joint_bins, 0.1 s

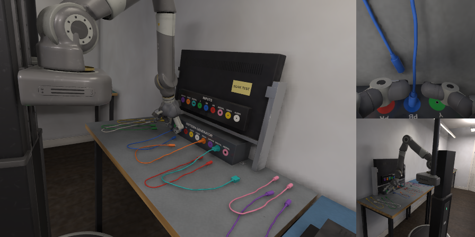R joints -25 45 1 125 0 -12 -71, 511 230 43, 31 18 -94, -24 96 10, 14, tips 0 -19 157, 30 124 158, 0 18 160, -30 124 158. Torso joints 851. Base. Camera 93 -637 391, 43 85 -28, 90 -42 11

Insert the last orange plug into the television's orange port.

128 127 128 129 128 128 128 22 128 128 128 128 128 128 128 128 128 128 128 128 128 128 128 128
